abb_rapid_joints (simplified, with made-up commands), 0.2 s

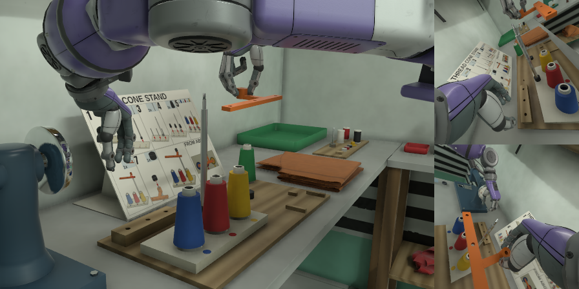R joints 125 36 -81 114 77 -71 42, 484 -3 296, 0 -1 -100, 77 64 0, 16, tips 15 30 124, 23 61 125, 6 61 125, -10 43 55. L joints 125 56 -106 75 128 -58 -58, 576 273 182, 0 0 -100, -42 91 0, 35, tips 15 -22 124, 24 -72 125, 6 -72 125, -10 -40 66. Torso joints 416. Base. Camera 41 734 360, 55 -81 -21, -82 -57 1
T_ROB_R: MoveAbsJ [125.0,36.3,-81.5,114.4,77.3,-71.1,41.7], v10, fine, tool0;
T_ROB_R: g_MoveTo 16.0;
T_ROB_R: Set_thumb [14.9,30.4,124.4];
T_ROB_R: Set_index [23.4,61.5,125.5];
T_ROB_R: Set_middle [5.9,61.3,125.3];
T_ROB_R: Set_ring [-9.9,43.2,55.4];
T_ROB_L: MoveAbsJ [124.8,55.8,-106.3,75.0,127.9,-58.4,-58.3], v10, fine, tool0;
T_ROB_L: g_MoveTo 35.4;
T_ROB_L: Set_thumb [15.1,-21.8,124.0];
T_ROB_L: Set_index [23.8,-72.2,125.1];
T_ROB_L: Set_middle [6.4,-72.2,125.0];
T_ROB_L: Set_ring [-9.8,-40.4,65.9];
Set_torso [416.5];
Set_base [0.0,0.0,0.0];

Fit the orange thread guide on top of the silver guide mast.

T_ROB_R: MoveAbsJ [128.1,28.7,-82.1,107.8,78.5,-71.4,42.4], v300, fine, tool0;
T_ROB_R: g_MoveTo 0.5;
T_ROB_R: Set_thumb [15.9,43.6,120.6];
T_ROB_R: Set_index [22.7,54.0,123.6];
T_ROB_R: Set_middle [5.8,55.7,123.3];
T_ROB_R: Set_ring [-9.8,43.3,55.3];
T_ROB_L: Set_thumb [15.0,-21.8,123.9];
T_ROB_L: Set_index [23.8,-72.3,125.0];
T_ROB_L: Set_middle [6.3,-72.2,124.9];
T_ROB_L: Set_ring [-9.8,-40.4,66.7];
Set_base [-0.1,-0.1,0.0];
